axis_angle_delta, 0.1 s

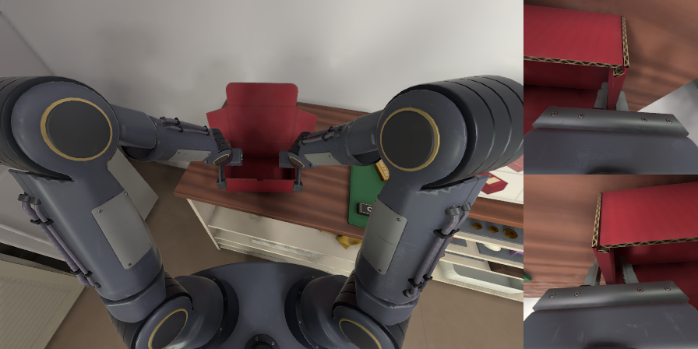R 489 -111 829, 47 -2 -88, 3 100 -1, 33. L 496 115 832, 47 -1 -88, 3 100 0, 10. Base. Head 0 55. Camera 45 0 1406, 57 0 -82, 0 -100 0

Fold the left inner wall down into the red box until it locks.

right position: 0.0 0.0 0.0
left position: 0.0 0.0 -0.7; gripper: 0.7
